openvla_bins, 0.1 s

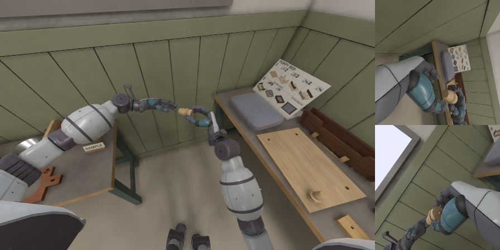R 18 -58 652, -91 -31 27, 42 -69 59, 36, tips 21 29 153, 33 86 154, 8 86 155. L -94 -91 687, 91 32 -27, -36 27 -89, 69, tips 21 -13 154, 33 -103 155, 9 -103 155. Base. Head 5 50. Camera 1526, 0 -64 -77

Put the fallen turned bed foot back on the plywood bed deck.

128 128 128 128 128 128 45 128 128 128 128 128 128 128 128 128 128 128 128 128 128 128 149 128 128 128 128 128 128 128 128 128 136 125 115 128 128
